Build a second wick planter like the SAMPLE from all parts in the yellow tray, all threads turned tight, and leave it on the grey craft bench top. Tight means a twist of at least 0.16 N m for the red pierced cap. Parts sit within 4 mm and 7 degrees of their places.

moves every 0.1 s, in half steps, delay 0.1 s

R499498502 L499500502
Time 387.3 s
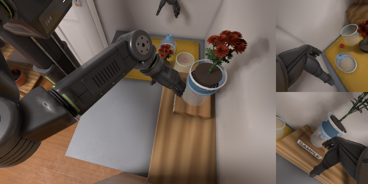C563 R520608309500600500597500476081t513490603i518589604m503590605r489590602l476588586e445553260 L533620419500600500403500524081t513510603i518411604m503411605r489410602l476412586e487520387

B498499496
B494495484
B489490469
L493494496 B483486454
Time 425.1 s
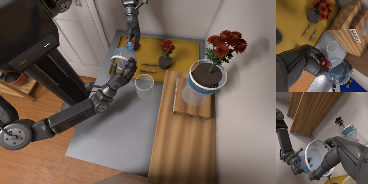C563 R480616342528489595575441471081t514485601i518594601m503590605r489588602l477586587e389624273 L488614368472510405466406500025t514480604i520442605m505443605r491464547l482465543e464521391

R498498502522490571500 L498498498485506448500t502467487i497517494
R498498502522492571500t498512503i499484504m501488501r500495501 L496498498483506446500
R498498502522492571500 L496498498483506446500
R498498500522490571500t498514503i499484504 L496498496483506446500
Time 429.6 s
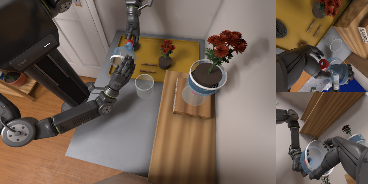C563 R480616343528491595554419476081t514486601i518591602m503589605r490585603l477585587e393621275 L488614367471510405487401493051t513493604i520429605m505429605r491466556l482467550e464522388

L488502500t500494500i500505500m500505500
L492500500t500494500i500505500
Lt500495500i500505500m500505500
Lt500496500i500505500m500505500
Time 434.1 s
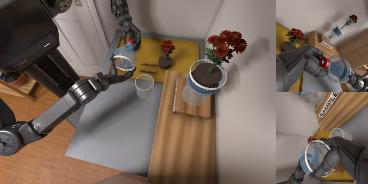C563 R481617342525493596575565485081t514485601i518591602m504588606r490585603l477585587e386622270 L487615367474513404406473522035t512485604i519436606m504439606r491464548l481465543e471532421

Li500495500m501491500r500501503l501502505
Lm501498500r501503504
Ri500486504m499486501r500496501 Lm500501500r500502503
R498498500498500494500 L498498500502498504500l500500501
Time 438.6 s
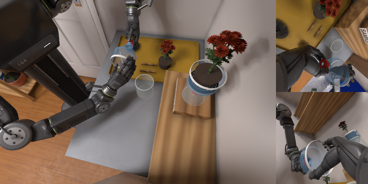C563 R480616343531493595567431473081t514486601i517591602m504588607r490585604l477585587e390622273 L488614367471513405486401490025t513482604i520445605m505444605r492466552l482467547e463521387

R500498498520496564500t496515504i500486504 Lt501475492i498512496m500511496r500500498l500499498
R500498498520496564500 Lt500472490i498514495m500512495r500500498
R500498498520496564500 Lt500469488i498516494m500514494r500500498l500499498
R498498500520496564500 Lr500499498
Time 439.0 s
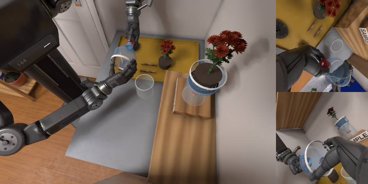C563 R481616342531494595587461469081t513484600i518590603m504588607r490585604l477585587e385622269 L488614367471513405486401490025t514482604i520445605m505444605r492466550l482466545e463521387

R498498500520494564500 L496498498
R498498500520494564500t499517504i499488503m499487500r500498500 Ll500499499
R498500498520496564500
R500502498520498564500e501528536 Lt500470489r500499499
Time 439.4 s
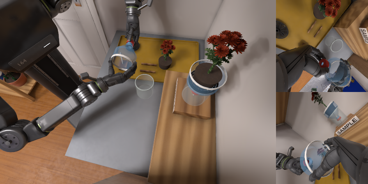C563 R480616343529494596596501471081t512483600i518590603m503588607r490585604l477585587e380630273 L488614367471513405486401490024t514481604i520445605m505444605r492465548l482465543e463521387

R502502498520498564500
R502502498517498560500
R500500498511498542500t499516504i500486504r501496501
hold
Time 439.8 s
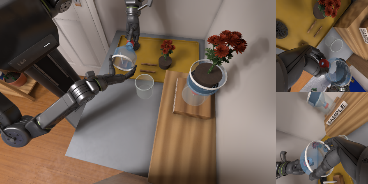C563 R481616342529493596586545477081t513485601i518591602m503589606r489586604l477585587e381633278 L488615367471513405486401490024t513481604i520445605m505443605r492464547l482465543e463521387

hold
hold
R500500500 L496498500496502482500
L496498500489504464500
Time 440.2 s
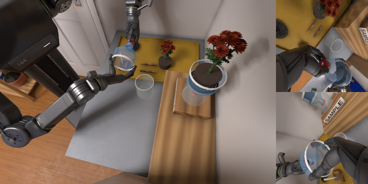C563 R481616342528494596584549478081t513484601i518591602m503588606r489585604l477585587e382632277 L488614367471513405486401490024t513481604i520445605m505443605r492464547l482465543e463521387

L496498500485504452500t499470488
L494498500485504448500e501496540
L496498500485504448500e505502526
L496496498485504446500
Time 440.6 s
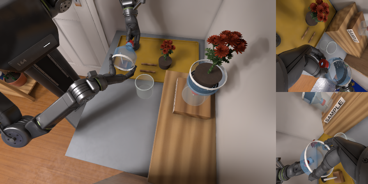C563 R481616342528494596584549478081t513484601i518591603m503588606r489585604l477585587e382632277 L488614367472513405459409500024t510481604i520445605m505442605r492464547l482465543e463520394

L496496498485504448500t503471489m500517493
L496498500487504450500
L496498500491502464500
hold
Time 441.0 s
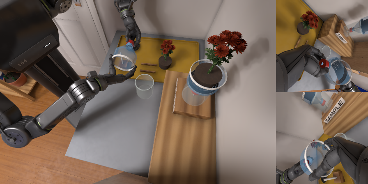C563 R481616342528494596584549478081t513483601i519591603m503588606r489585604l477585587e383632277 L488614367474513404434425508024t514481604i520445605m506443605r492464547l482465543e465521400

hold
hold
Lt497470489m499515493
Rt500517504i498486504m501486501 Lt498477493i498513496m499511495
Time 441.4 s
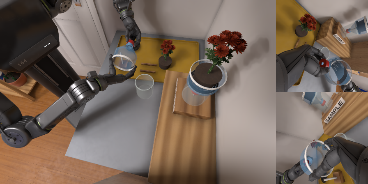C563 R481616342528494596585549478081t512483601i519591603m503588606r490585604l477585587e383632277 L488614367475513404430429509024t515481604i520445605m506443605r492464547l482465543e465522403

Lt499492499i499504499m500504499
Lt500501500i500499500m501500500
Lt500502500m501499500
Lt499502500i500500499m500499500
Lt499502500i500500499m500499500
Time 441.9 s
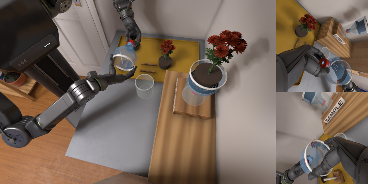C563 R481616342528494596584549478081t515484601i518593602m503589606r489586604l477585587e383632277 L488614367475513404430429509029t515483604i521441606m506441606r492464547l482465543e465522403

Lt499505500i500496500m500496500r500500501l500501501
Lt499507500i499491500m500491499r500502503l500500502
Rt495516503i499483504 Lt499505500i499491500m500490499r500501505l500501503
Lt499502500i499495500m500495500r500501503l501502505
Li500499500m499500500r500500502
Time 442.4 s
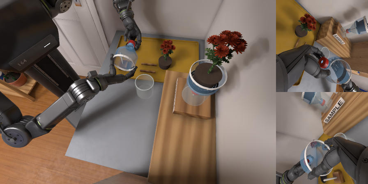C563 R481616342529494596584549478081t516485602i518593602m503589606r489586604l477585587e383632277 L488614367475513404430429509044t514489604i520432605m506432605r492466550l481465545e465522403

Lt499500500i500501500m500502500r500500502l500500502
Ll500500502
Li500501500r500500502
hold
Rt494516503m501484501 Lr500500502
hold
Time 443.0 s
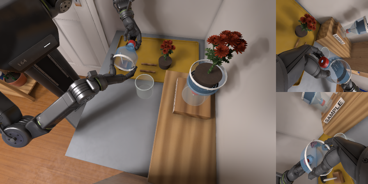C563 R481616342529494596584549477081t515485602i518592602m503590606r489586604l477585587e383632277 L488614367475513404430429509045t513489604i520432605m506432605r492466554l482467550e465522403

L502502500
L504504500t500497500i500503500m500502500
L504504500t500495500i500505500m500505500
Li500505500
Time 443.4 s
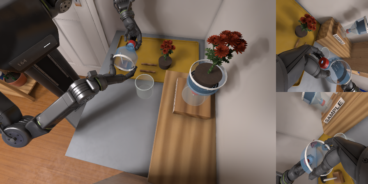C563 R481616342529494596584549477081t513485602i518592602m503590606r489586604l477585587e383632277 L488615367475513404430429509044t513489604i520433605m506432605r492466555l482467550e466522403

Lt500496500i500505500m500505500
Lt500496500i500505500m500505500
Li500505500m500504500
Lt500496500i500505500m500505500
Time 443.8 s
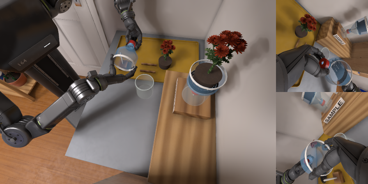C563 R481616342529494596584549477081t513485602i518592602m503590606r489586604l477585587e383632277 L489615367475513404430429509032t513483604i520440605m506439605r492466555l482467550e466523403

Lt500501500i499500500m500505500
Lt500495499i500503499m500502499
Lt501481495i499509497m499507497r500500498l500500498
Lt502470490i499514496m499512495
Lr500500497l501500498
L498498500498502496500t502472490i498515496m500514495l501500498
L498500500494502480500t502471489i498516495m500515494r500500498
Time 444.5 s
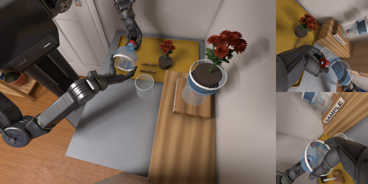C563 R481616342529494596584549477081t513485602i518592602m503590606r489587604l477585587e383632277 L489615367475513404430429509026t513480604i520443605m505442605r492466553l482467548e466523403

L498500500487502462500r500500498l500500498
L496500502483502450500t502468487i497517494m499515493r499500498l500500498
L496498502483502448500m499515494r499500498e526542569
Rt499515503i499483504 L496498500487502462500t498468487m500514494r500500498l500500498
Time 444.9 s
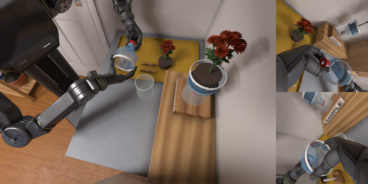C563 R481616342529494596584549477081t511485602i518592602m503590606r489587604l477585587e383632277 L489615367475512404421440513025t516480604i521443605m505443605r492466551l482467546e469526409

R496498500500500502500 L496498500t496468487i499518494m500513495r500499498l500499498
hold
Rt500515503i498483504 Lt494468487m500512495r500499499
L498498500500500498500
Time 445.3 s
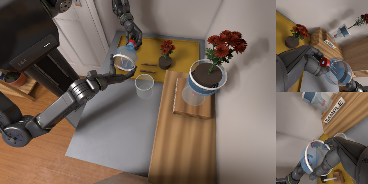C563 R481616342529495596584549477081t512485602i518592602m504590606r489587604l477585587e383632277 L489615367476510403411458518024t518480604i519442605m504445604r492465548l482466543e471530415

L498498500
Lt496468487r500499499l500499499
Lt498476492i499514496m500509497l500499500
Lt499491498i500505499m500503499l500500501
Rt500516503 Lt500501500i500499500m500499500r500501501l500501501
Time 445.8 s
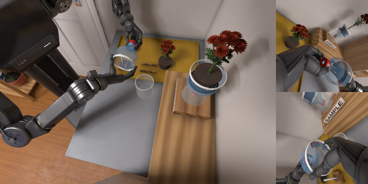C563 R481616342529495596584549477081t512485602i518592602m504590606r489587604l477585587e383632277 L489615367476510403411458518025t516480604i520442605m505445605r492464547l482465543e471530415

Lt500501500i500499500m500499500l500501500
Lt499502500i500499500m500498500
Lt499502500i500498500m500498500
Lt499506500i500495500m500494500r500500501l501500501
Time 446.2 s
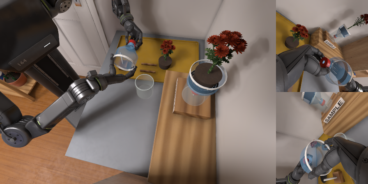C563 R481616342529495596584549477081t515486602i517592602m503590606r489586604l477585587e383632277 L489615367476510403411458518030t516483604i520439606m505443605r492465548l482466543e471530415

Lt498507500i500491500m500491500r500501503l500500503
Lt498505500i500494500l500501502
Lt498502500i500498500l500501504
Rt495515503i499482505r502496500 Lt498500500r500500502
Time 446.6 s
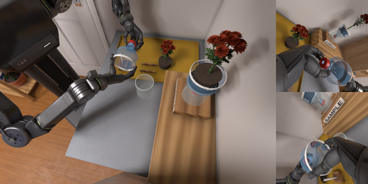C563 R481616342529495596584550477081t515486602i517592602m503590606r489586604l477585587e383632277 L489615367476510403411459518044t514489604i520431606m505434605r492466551l482467546e471530415

Ll501500503
Lm501499501r500500502
Lr500500502
Ll500500501
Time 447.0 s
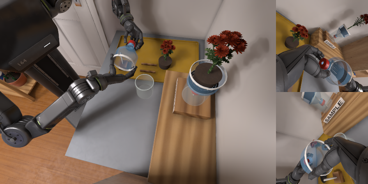C563 R481616342529495596584550477081t514485602i518593602m503590606r490586603l477585587e383632277 L489615367476510403411459518045t513489604i520432606m505432606r492466554l482467549e471530415

Lr500500502
R496500496
R494498484498500498500 L498498506
R491496472494498498500 L500498512
R491488470482492496500 L502496518
R495478476470486495500 L505496522
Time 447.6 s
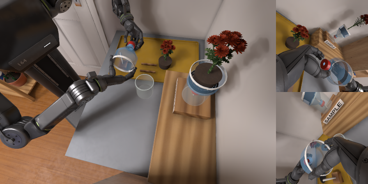C563 R480616340529496596584549477081t514485602i518593602m503590606r490586603l477585587e382631276 L489615368476510403411459518045t513489604i520432606m506432606r492466555l482467550e471530416

R502470484462482493500 L505494526
R508468488458480491500 L505494526502500500500
R512470492458480491500 L505494524506498498500
R514472494458482491500 L505496522508496496500
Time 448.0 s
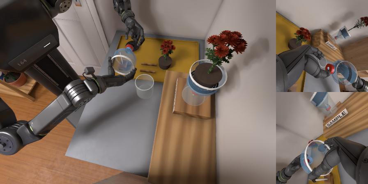C563 R481613337520515597588541476081t514485602i518593602m503590606r490586603l477585587e386622270 L490614372476510403411458517045t513489604i520432606m506432606r492466555l482467550e471530416

R518474494458482493500 L506496520512496496500
R520476497458482493500 L506496518512496496500
R522478499458482491500 L508496518512496496500
R524482501458482491500 L508496516512494496500
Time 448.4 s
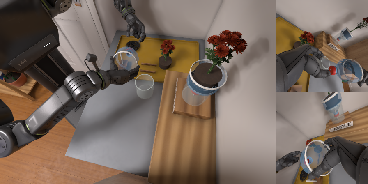C563 R484609335510539592593530477081t514485602i518593602m503590606r490586603l477585587e394611268 L492614376479517404410459513045t513489604i520432606m506432606r492466555l482467550e469527415

R524486501458482491500 L510496516514494496500
R524486503458482493500 L510496514514494494500
R524488501458482491500 L510498514512496494500
R526490503456482491500 L510498512512496496500
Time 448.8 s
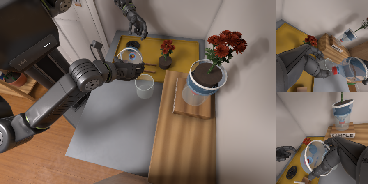C563 R488607335502561579596520482081t514485602i518593602m503590606r490586603l477585587e401601270 L494614379482525405408461507045t513489604i520432606m506432606r492466555l482467550e467525412

R526494503456482491500 L512498512512496496500
R526496503458482491500 L512498512514494496500
R524498503458482491500e531444529 L512498512514494496500e492490490
R522502503458482491500e527430527 L512498510512494496500e492492490
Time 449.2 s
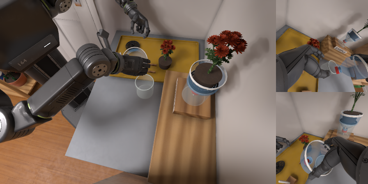C563 R493607335498580560599511489081t514485602i518593602m503590606r490586603l477585587e408591275 L497614381486533407407463501045t513489604i520432606m506432606r492466555l482467550e466523409

R520504503458482491500e525422525 L512496510512496496500
R520508501458482491500e521422529 L512498512512496494500
R518510500458482491500e517434532 L512498512514496496500
R516514502458482491500t496516503i499481505m501485501r501496501 L512498512514494496500
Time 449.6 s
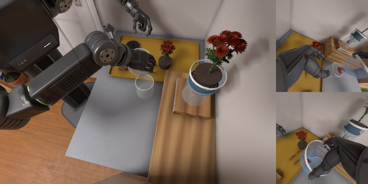C563 R498609335496593537600504499081t514485602i518593602m503590606r490586603l477585587e412579280 L500614383489540409406466496045t513489604i520432606m506432606r492466555l482467550e464521407

R510518502458482491500 L512496512514494496500
R506520504458484493500 L512498512512496496500
R502520502466486493500 L508498510510496496500
R500514502476490495500 L506498508508498496500
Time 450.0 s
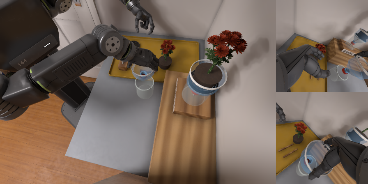C563 R501612335498599512600501510081t514485602i518593602m503590606r490587603l477585587e415572286 L503615385493548412405469490045t513489604i520432606m506432606r492466555l482467550e463520404

R498508502486494496500
hold
hold
hold
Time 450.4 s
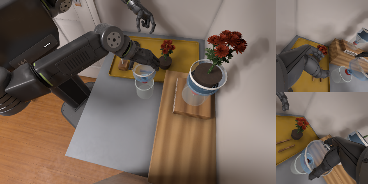C563 R501614335500600500599500514081t514485602i518593602m503590606r490587603l477585587e416571288 L504615386495551414405471489045t513489604i520432606m506432606r492466555l482467550e463520403

R496514500502500502500
R496530500
R496544500504500504500
R496550500
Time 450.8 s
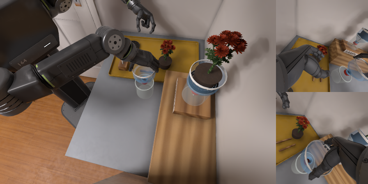C563 R501618335499600501599500514081t514485602i518593602m503590606r490587603l477585587e416572288 L504615386495551414405471489045t513489604i520432606m506432606r492466555l482467550e463520403

R496552500
R496554500502500500500
R496554500e502542502 Le502502502
R496552500e502548504
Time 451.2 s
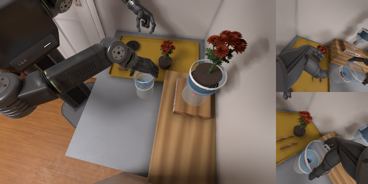C563 R501627335498600503599501514081t514485602i518593602m503590606r490586603l477585587e416577288 L504615386495551414405471489045t513489604i520432606m506432606r492466555l482467550e463520403

R498542500e502544506
R498532500t499513503i499485504m501488501r501497501
Rt499504501i500495502m500496501r500499500
R496506500t500499500i500501500m500501500r500501500
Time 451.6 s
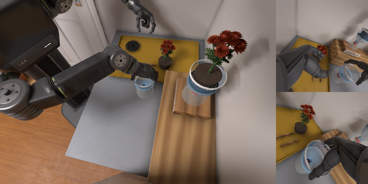C563 R501634335498600503599501514081t514485602i518593602m503590606r490587603l477585587e416585288 L504615386495551414405471489045t513489604i520432606m506432606r492466555l482467550e463520403

Rt499499499i500501499m500501499r500501499l500502499
Rt499499499i499500500m500501499r500502499l500503498
Rt499499499i499500500m500501499r500502499l500503498
Rt499496497i499504497m500506496r500508496l500506496
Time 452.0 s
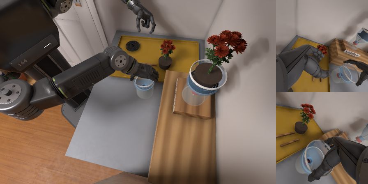C563 R501635335498600503599501514081t514482600i519597600m503593605r489589602l477588586e416585288 L504615386495551414405471489045t513489604i520432606m506432606r492466555l482467550e463520403

Rt500491494i499509492m500510492r500514492l500509494
Rt499489490i500512489m500512490r501511493l499510492
Rt499494494i500507494r500510493l499507494
Rt499499498i500501500
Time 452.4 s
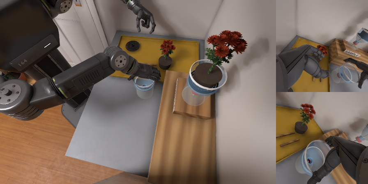C563 R501635335498600503599501514081t513471592i518607591m503604596r490602595l476598578e416585288 L504615386495551414405471489045t513489604i520432606m506432606r492466555l482467550e463520403

Rr500504497l499504496
Rt500501501i500498502
hold
hold
hold
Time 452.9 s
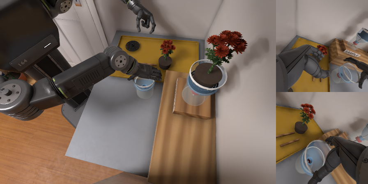C563 R501635335498600503599501514081t513472592i518606593m503607594r490607591l475602573e416585288 L504615386495551414405471489045t513489604i520432606m506432606r492466555l482467550e463520403

R496486500 L496506516506496498500
R496470500 L497514532510494494500
R496452500 L497524552518492492500
R496442500 L498530564522490489500
R498428500 L498534572526488487500
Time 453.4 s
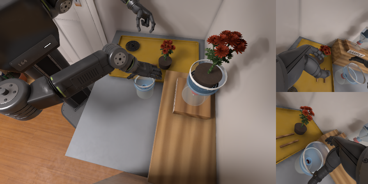C563 R501631335498600503599501514081t513472592i518606593m503607594r490607591l475603573e416583288 L504617391499555417405474484045t513489604i520432606m506432606r492466555l482467550e464521404

R498424500 L498532572526488487500
R498430500 L498526560522490489500
R496446500 L497520544516492492500
R496468500 L499512524
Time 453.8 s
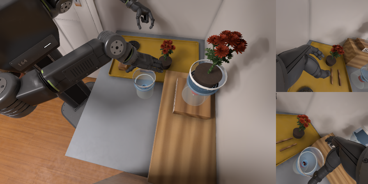C563 R501619335498600503599501514081t513472592i518606593m503607594r490607591l475603573e416576288 L505623404508567426405484475045t513489604i520432606m506432606r492466555l482467550e468525405

R496484498 L498504510
hold
hold
hold
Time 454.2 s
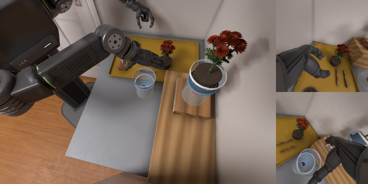C563 R501615335498600503599501514081t513472592i518606593m503607594r490607591l475603573e416574288 L505625407511569429405487472045t513489604i520432606m506432606r492466555l482467550e469526406

B500499499
B499492493
B497478481
B495462469
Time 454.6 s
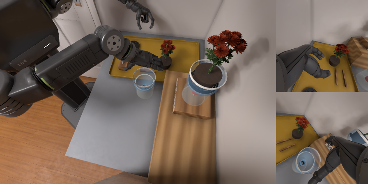C563 R500615332498600502599502513081t513472592i518606593m503607594r490607591l475603573e414574286 L504626405510569428404486474045t513489604i520432606m506432606r492466555l482467550e469526404

B493451459
B492445454
B492444453
R501500510 B493449457
